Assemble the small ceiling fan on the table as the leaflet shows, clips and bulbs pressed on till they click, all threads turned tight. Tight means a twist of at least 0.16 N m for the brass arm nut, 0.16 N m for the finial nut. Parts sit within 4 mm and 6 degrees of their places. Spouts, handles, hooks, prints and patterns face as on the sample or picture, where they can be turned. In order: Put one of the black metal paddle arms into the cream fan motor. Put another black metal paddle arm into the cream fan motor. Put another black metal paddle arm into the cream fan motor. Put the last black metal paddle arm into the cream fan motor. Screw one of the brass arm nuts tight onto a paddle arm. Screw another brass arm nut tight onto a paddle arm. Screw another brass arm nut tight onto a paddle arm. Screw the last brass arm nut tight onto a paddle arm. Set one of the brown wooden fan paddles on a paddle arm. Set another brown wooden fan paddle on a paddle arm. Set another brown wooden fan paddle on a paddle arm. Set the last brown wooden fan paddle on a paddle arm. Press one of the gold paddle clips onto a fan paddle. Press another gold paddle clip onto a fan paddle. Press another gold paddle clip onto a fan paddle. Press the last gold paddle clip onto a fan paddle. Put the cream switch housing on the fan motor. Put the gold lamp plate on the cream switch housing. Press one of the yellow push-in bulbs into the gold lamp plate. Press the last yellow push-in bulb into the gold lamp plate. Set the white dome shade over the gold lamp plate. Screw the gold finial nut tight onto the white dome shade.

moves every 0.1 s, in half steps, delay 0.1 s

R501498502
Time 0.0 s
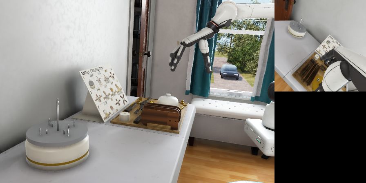C513 R561531534499600500400499510136t521485675i530648677m506649678r482650673l460647646e698469543

hold
Ri501500500m501500500r500485502l500497502
Ri503500500m502500500r501441491l502469509
Rm503500500r502416458l509424494
Ri503501500r503428424l511413455
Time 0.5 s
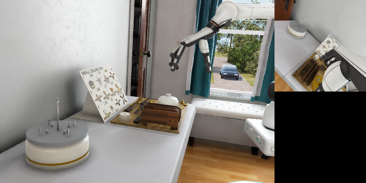C513 R561531534500600500400500510136t521485675i532648677m507649678r483609671l461627653e698469543

Rr501467433l506445432
Rr501494464l502484451
Rl501501481
Ri500499500r501500497l501501494
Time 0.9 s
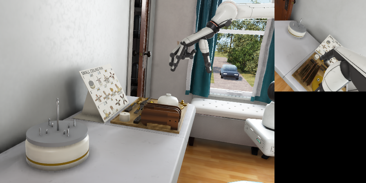C513 R561531534499600500400499510136t521484675i534648677m509649678r485557596l469555590e698469543

R501500508504500500500t500506502i500494501m500494500l501501494
R501498519509498501500t500511502i500489501m500488500l500501496
R499496530513496499500t500511501i500493499m500488500
R498496539519496499500t500511500i500496498m500488500
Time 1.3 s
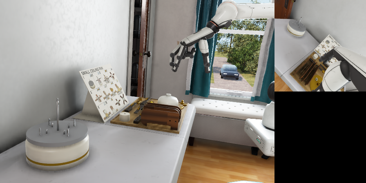C513 R561531537499600505400499509125t522492677i534637680m509641678r486557593l470555585e698469543

R499498541521496498500t500509499i500494498m500488500
R499496541521496498500t500511500i500489500m500488500
R499496541521496498500t500512500i500488500m500488500
R499498541523496498500t500512500i500487500m500488500
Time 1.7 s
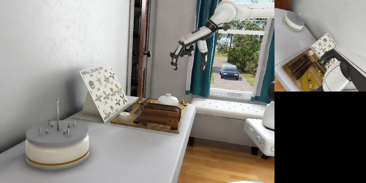C513 R561530546500598519400499506100t522505677i533627678m509626678r486557593l469555585e697469543

R499498541523496498500t500511500i500488500m500488500
R498498544521496498500t500510500i500488500m500488500
R500498543521496498500t500510500i500488500m500488500
R500498543523496498500t500510500i500488500m500488500
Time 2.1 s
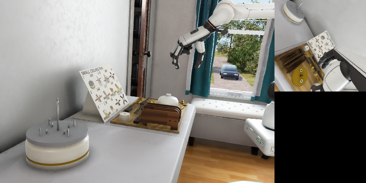C513 R560529556501594535400500502071t522519677i533612678m509610678r486557593l469555585e696469543

R499498541523498498500t500509500i500488500m500488500
R497498542523496498500t500510500i500488500m500490500
R498498537518496497500t500510500i500495500m500495500
R501498530514498499500t500505500i500499500m500499500
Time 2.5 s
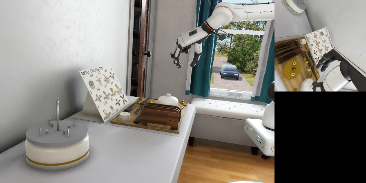C513 R560529566502587549400503500044t522531677i533596678m509596678r486557593l469555585e695468542

R500498517509498501500t500509498i500494499m500494498r500500499l501500498
Rt500501500i500498500m500498500r500500501l501500500
R501498502502500499500t500505499i500498499m500498499r500501500l501500500
Rt501517496i499493498m500493498r500501497l500501498
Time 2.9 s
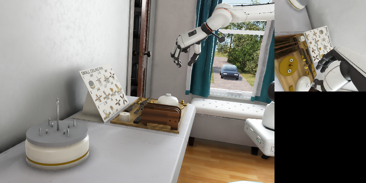C513 R560528570502584554400503499034t522538676i534593678m509593677r486557593l470555584e695468542

Rt500501500i500501500m500501500r500500501l500500499
Rt500503500i500498500m500498500r500500499
Rt499491503i501505502m500505502r500500502l500499502
Rr500500501
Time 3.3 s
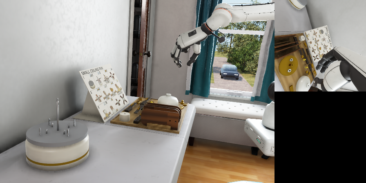C513 R560528570502584554400503499027t522543675i533591677m509591677r486557593l470556584e695468542

hold
Ri500501500
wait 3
R487490505496502500500t500501500i500499500
R469482510491502499500
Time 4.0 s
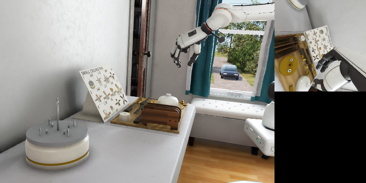C513 R560528570502584554400503499033t521539677i534594678m509594678r486557594l469555585e695468542

R435488521483504500500
R405502531477508501500
R386518538473512502500
R381530541472514505500
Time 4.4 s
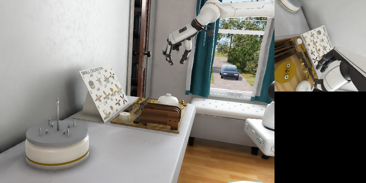C513 R547526573505590544400504503032t521540677i534593678m509594678r486557594l469555585e680467542

R385544541472514507500
R389554540473516508500
R395566535474516510500
R403576532477516511500
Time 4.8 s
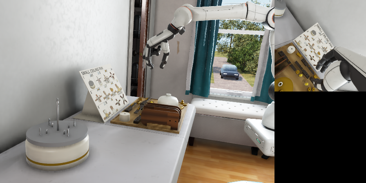C513 R522536580507597523401504513032t521540677i534593678m509594678r486557594l469555585e653471547

R415586529480516510500
R424598526482516509500
R438608522485514510500
R453612516488510509500
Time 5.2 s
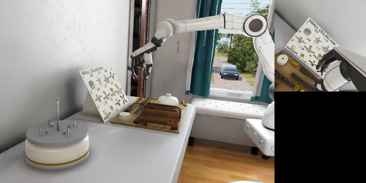C513 R502555586504600506403503524032t521540677i534593678m509594678r486557594l469555585e633481554

R469606510494506507500
R484590504498504505500
R496562501
R500540500
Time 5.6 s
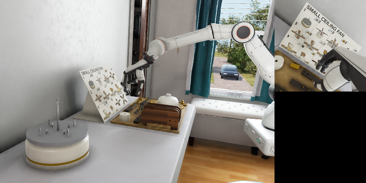C513 R494577588501600500404501529032t521540677i534593678m509594678r486557594l469555585e624488557

R502516499
hold
hold
hold
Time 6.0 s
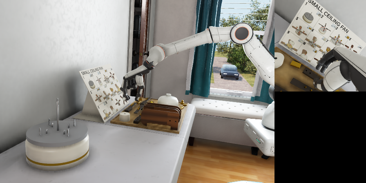C513 R494583588500600500404500529032t521540677i534593678m509594678r486557594l469555585e623489557

hold
hold
R504496500
hold
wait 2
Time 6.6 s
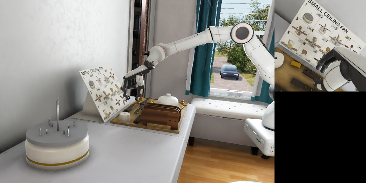C513 R494582588500600500404500529032t521540677i534593678m509594678r486557594l469555585e623489557

R494510502
R488522507
R485536510498500501500
R485542510
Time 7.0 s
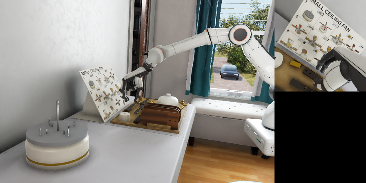C513 R492586589500600500404500529032t521540677i534593678m509594678r486557594l469555585e621491558

R491540506
R496530501
R502520499
R504516499
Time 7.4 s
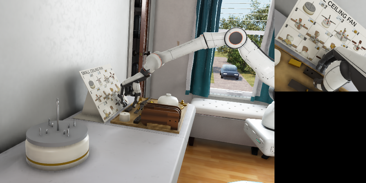C513 R490594590500600499404500529032t521540677i534593678m509594678r486557594l469555585e617495560

R509510496
R516502496
R521500494
R523500493m500499500
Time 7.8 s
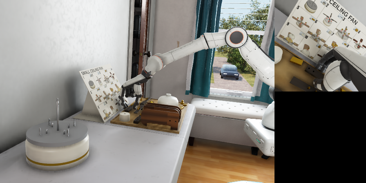C513 R492596590499600499404500529034t521540677i534597679m509594678r486557594l469555585e618494559

R523502493i499494499
R519500495
R512496497t500499500
R504498500
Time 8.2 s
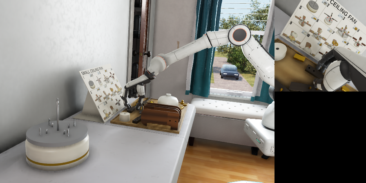C513 R496596588499600499404500529031t521541677i533593678m509593678r486557594l469555585e621491558

R496502501i500501500
R491504504
R493508503
R498512501
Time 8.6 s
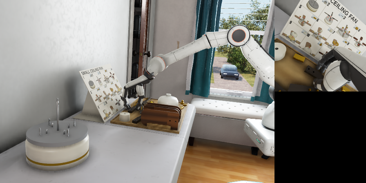C513 R495597589500600499404500529032t521539677i533593678m509593678r486557594l469555585e620492559

R502512499
R502512499t500501500
hold
Rt500502499
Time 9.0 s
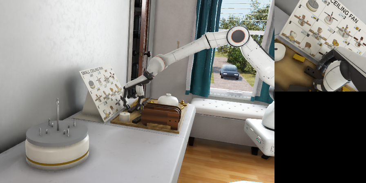C513 R495597589500600499404500529033t521538677i533593678m509593678r486557594l469555585e619493559

Rt500505500i500498500m501498500
R502508499t500506500i500495500m500495500
R504504499
Rt500508499i500495500m500495500
Rt501508499i500496500m500496500
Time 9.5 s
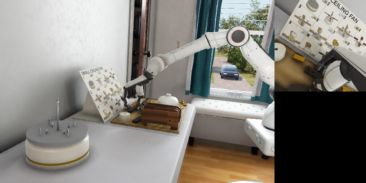C513 R495597589500600499404501529027t521540677i533588678m509588678r486557594l469555585e619493559

Rt501506499i500499500m500499500l501500499
Rt501513497i500496499m500497499r500501497l501501497
Rt502519495i499494498m500494497r500500496l501501496
Rt502520495i499493498m500493497r500500496l501501496
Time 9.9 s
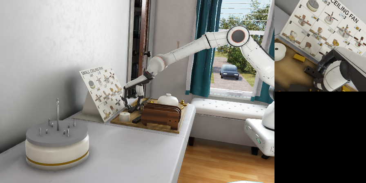C513 R495597589501600499404501529022t521542677i533585678m509585678r486557592l470556583e619492559

Rt502518495r500500496l501501496
R501502502r500500496
R501494502r500501496l501501497
R500480500r500501496l500501497
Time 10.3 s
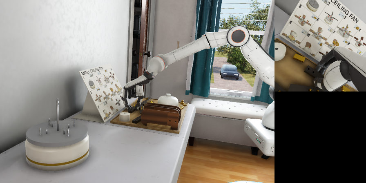C513 R495597589501600499404501529020t521544677i533584678m509585677r486557587l470557579e619492559

R500458500r500501496l500501497
R500442500
R503448501i499493498r499501496l500501497
R503464501
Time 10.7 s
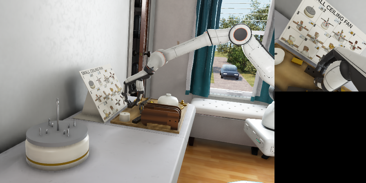C513 R495588589499600499404500529020t521544677i533585678m509585677r486558583l470558575e622490558

R502480499
Rt501516496r500502498l500501499
hold
hold
R502478499
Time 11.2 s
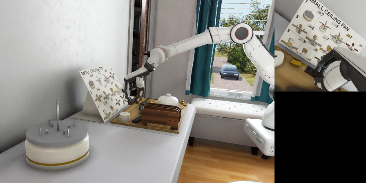C513 R495585589500600499404500529019t521544677i534585678m509585677r486560580l469560573e623489558

R500452494500498500500
R491418478501490497500
R484398459502480495500
R474396433502466493500
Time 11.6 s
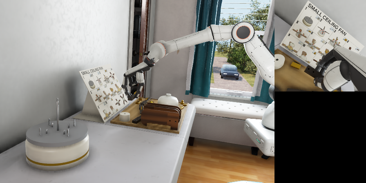C513 R494576587500600499404501526019t521545677i534585678m509585677r486560579l469560573e624488557

R468410409500452494500
R463434394497438497500
R462454392496432501500
R468478403494438507500
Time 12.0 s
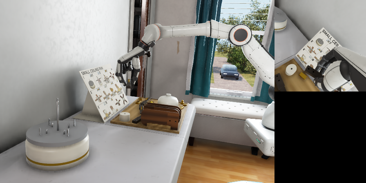C513 R487557569504600501400504493019t521545677i534585678m509585677r486560579l469560573e618492555

R475494422493448509500
R485508450494464507500
R492516473495480504500
R498512490494492502500
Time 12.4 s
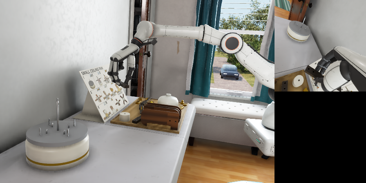C513 R481555552500600501410500455019t521545677i534585678m509585677r486560579l469560573e610502554

hold
hold
hold
hold
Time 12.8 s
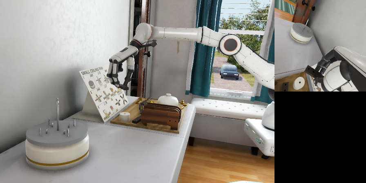C513 R480556551499600499412498452019t521545677i534585678m509585677r486560579l469560573e609503554

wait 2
R503498503
hold
R503498501
hold
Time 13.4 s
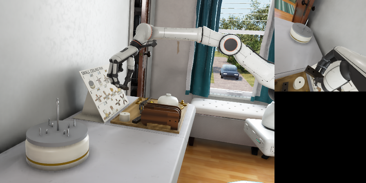C513 R481556551499600498412498452019t521545677i534585678m509585677r486560579l469560573e609503554

hold
R502494499
R503480501e497486499
R503464501e498468501
R503448501e498460501
R502448499e497464499
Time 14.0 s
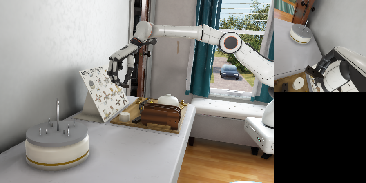C513 R481552551499600498412498452019t521545677i534585678m509585677r486560579l469560573e609499554

R502452499e497464499
R503458501e497462499
R503466501e500460500
R503478501e500466500
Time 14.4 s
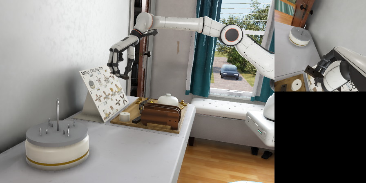C513 R481542551499600499412498452019t521545677i534585678m509585677r486560579l469560573e609490554

hold
hold
hold
hold
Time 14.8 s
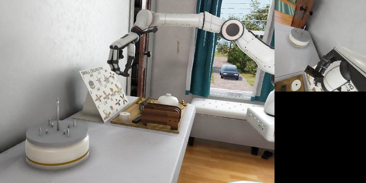C513 R480540551499600498412498452019t521545677i534585678m509585677r486560579l469560573e609486554

hold
B501502500
Rt502515496i499492497m499492497r499501500 B505508500
B510517500
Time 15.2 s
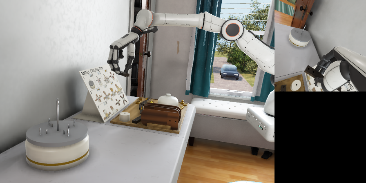C513 R480540551499600498412498452019t521545677i534585678m509585677r486560579l469560573e609486554

B515526500
R500498496 B519534500
B523541499
B527547499
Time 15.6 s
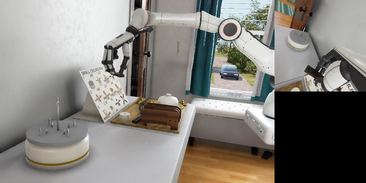C513 R474540541499600498412498452019t521544677i534585678m509585677r485561580l469560573e602486545

R502498499502500499500 B530552500
R502498499 B532556500
B534558500
B534559500
